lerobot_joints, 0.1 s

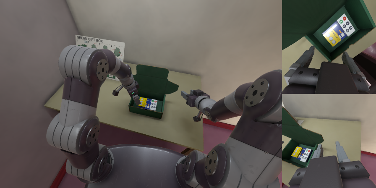R joints 20 -5 31 134 -46 -42 17, 442 -215 196, 81 21 -54, 25 -97 -1, 44. L joints -9 16 21 104 18 34 -64, 437 88 125, 8 -19 -98, -86 -51 3, 94. Torso joints 650. Base. Head 6 53. Camera 15 7 718, 60 6 -80, 10 -100 0
{"right_j1.pos": 20.2, "right_j2.pos": -5.1, "right_j3.pos": 31.0, "right_j4.pos": 134.1, "right_j5.pos": -45.9, "right_j6.pos": -41.9, "right_j7.pos": 17.5, "right_grip.pos": 47, "left_j1.pos": -9.4, "left_j2.pos": 16.0, "left_j3.pos": 20.6, "left_j4.pos": 104.4, "left_j5.pos": 17.9, "left_j6.pos": 34.0, "left_j7.pos": -64.4, "left_grip.pos": 100, "t1.pos": 650.0, "forward.pos": 0.0, "left.pos": 0.0, "turn_left.pos": 0.0, "pan.pos": 5.6, "tilt.pos": 52.8}

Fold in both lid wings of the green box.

{"right_j1.pos": 27.0, "right_j2.pos": 1.2, "right_j3.pos": 29.4, "right_j4.pos": 130.2, "right_j5.pos": -61.9, "right_j6.pos": -51.2, "right_j7.pos": 22.0, "right_grip.pos": 47, "left_j1.pos": -5.6, "left_j2.pos": 14.7, "left_j3.pos": 20.4, "left_j4.pos": 106.1, "left_j5.pos": 15.4, "left_j6.pos": 33.2, "left_j7.pos": -56.2, "left_grip.pos": 100, "t1.pos": 650.0, "forward.pos": 0.0, "left.pos": -0.1, "turn_left.pos": 0.0, "pan.pos": 5.6, "tilt.pos": 52.8}
